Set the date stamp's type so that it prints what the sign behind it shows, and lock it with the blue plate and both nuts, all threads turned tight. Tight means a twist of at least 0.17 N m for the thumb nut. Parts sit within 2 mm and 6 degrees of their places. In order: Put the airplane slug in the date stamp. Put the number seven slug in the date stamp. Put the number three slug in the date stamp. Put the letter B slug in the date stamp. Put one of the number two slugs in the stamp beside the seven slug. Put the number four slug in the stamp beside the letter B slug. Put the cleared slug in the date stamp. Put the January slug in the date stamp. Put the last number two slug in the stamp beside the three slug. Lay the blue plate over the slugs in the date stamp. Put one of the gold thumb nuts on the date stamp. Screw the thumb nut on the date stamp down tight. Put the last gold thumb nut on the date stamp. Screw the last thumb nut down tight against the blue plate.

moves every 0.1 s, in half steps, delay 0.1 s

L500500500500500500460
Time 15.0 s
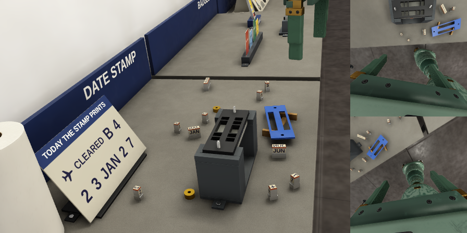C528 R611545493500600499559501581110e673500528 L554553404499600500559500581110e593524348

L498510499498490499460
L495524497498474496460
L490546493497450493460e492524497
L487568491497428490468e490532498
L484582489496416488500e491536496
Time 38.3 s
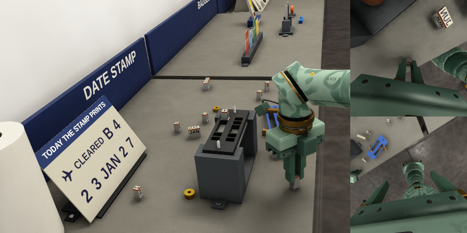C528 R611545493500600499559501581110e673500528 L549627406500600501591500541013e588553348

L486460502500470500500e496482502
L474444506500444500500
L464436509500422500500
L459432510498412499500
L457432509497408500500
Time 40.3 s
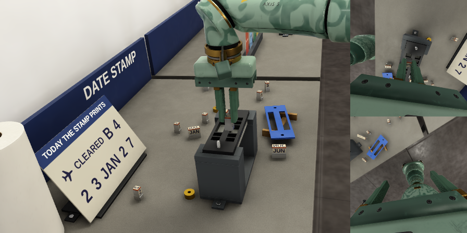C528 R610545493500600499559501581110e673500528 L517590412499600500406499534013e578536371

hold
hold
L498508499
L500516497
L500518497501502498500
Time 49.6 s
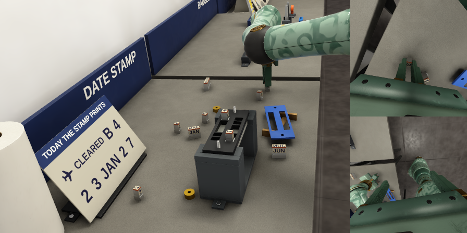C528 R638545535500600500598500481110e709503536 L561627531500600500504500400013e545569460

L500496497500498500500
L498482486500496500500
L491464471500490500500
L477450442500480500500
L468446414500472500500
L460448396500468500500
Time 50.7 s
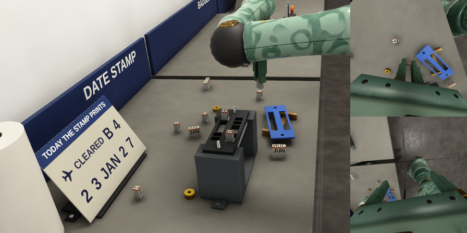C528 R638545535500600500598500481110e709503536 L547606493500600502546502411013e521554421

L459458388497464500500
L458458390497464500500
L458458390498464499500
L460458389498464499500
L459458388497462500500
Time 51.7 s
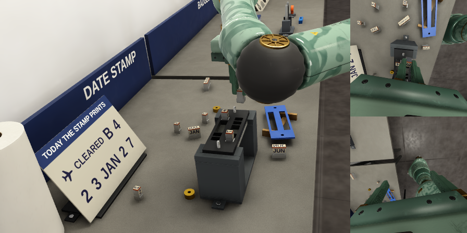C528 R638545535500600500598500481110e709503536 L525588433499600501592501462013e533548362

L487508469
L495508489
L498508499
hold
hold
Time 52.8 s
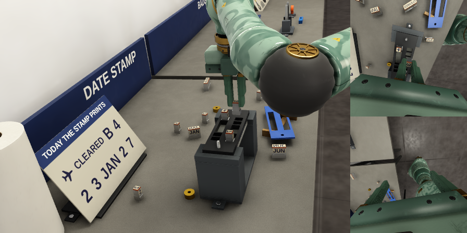C528 R638545535500600500598500481110e709503536 L523590429499600500594501466013e535548358

L500512503
L500514500
L501516498
L501514498
L500512500
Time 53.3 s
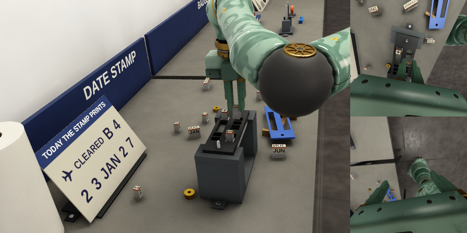C528 R638545535500600500598500481110e709503536 L523594429499600500594501466013e535548358

L500512500
L500510500e498506499
L501510498e500506500
L500508500e498504499
L500510500e500502500
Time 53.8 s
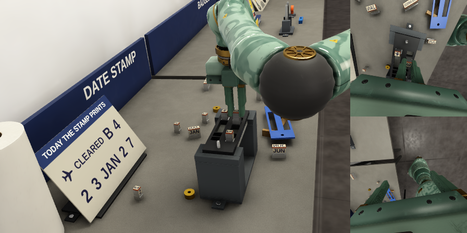C528 R638545535500600500598500481110e709504536 L523597429499600500594501466013e536549358

L500510500
L501508498
L501504498
hold
hold
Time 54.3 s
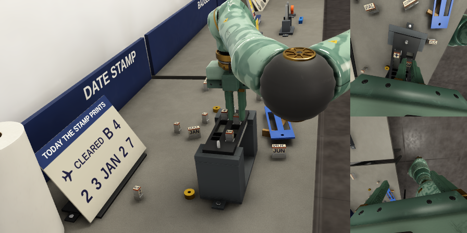C528 R638545535500600500598500481110e709504536 L523599429499600500594501466013e536550358

L500502500500500500510
L500502500500500500505
hold
hold
L502486501
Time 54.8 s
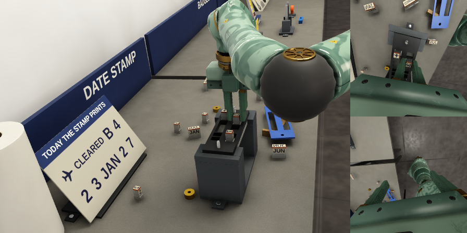C528 R638545535500600500598500481110e709504536 L523599429499600500594501466018e536550358

L502464501
L504450512500500500508
L507448529
L513470555500502500500
R500500500 L519510581500504500500
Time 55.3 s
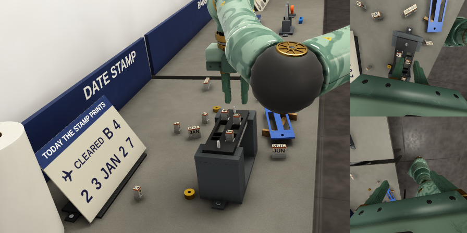C528 R638545535500600500598500481110e709504536 L525589436499600500594501466026e531548365

L523542597498506499500
L523560599500506500500
L522568598502504501500e468506595
L523572597503504500500
L523572597503504500500
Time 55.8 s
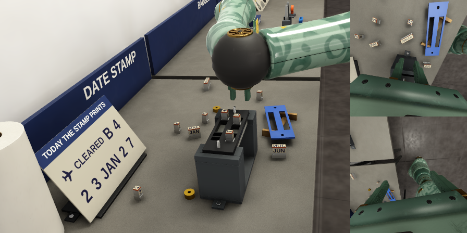C528 R638545535500600500598500481110e709504536 L531607465500600499592500461026e521549391

L522574594502504501500
L520566580502504501500
L515552559502504501500
L509534533
L502520514
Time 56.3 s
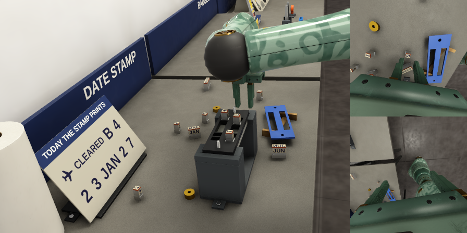C528 R638545535500600500598500481110e709504536 L535620481500600499591500459026e520556411

hold
L498502499
L500502497
hold
hold
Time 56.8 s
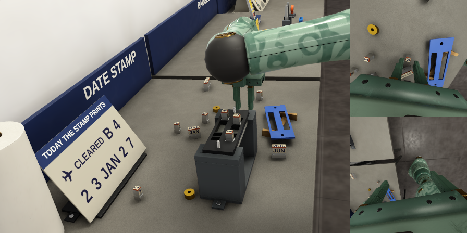C528 R638545535500600500598500481110e709504536 L535621481500600500591500459026e520557411

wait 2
L499512502501500498500
L499526502
L499526502
L500518500
L500510500
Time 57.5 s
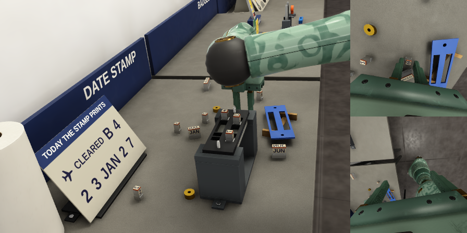C528 R638545535500600500598500481110e709504536 L534626482500600500591500459026e520559411

L503504500501500498481
hold
hold
hold
L498496499
L496480495
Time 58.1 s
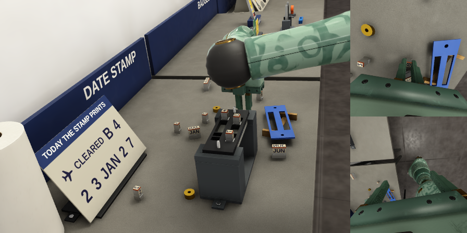C528 R638545535500600500598500481110e709504536 L534627482501600501591499459013e520559411

L495458487
L489436468
L482422446499498502500
L475416431
L471418423498498499500
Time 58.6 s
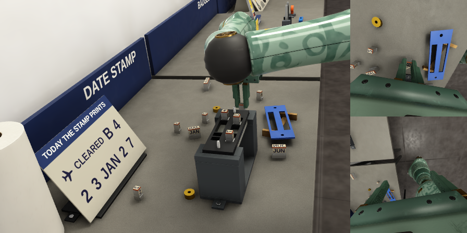C528 R638545535500600500598500481110e709504536 L531612473500600501592501460013e520552399

L472420422498496499500
L471420419
L469428415497498500500
L467438408497496500500
L462454400
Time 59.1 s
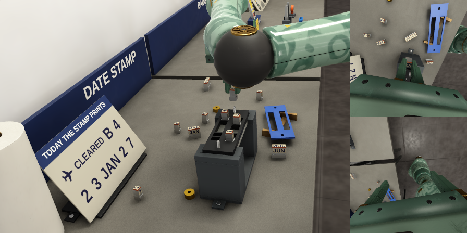C528 R638545535500600500598500481110e709504536 L523591451500600501592501462013e525547376

L460472396498496499500
L460486394497496500500
L462496398497496500500
L471510419
L479520446499498502500
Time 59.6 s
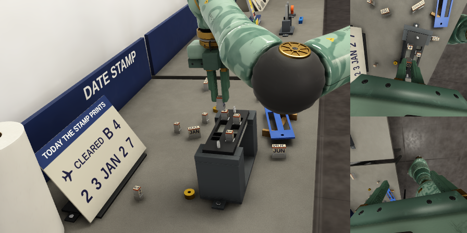C528 R638545535500600500598500481110e709504536 L513587422500600500594500465013e537549356

L490518473e515512482
L497510490
L500506500
L500504500
hold
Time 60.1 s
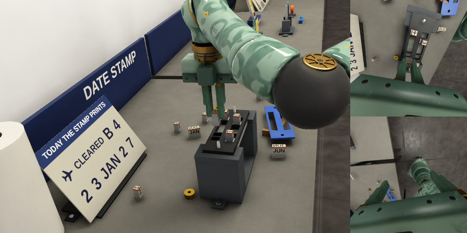C528 R638545535500600500598500481110e709504536 L511590419499600500594501466013e539551354

hold
hold
L500508500501498498500
L500516500
L500518500
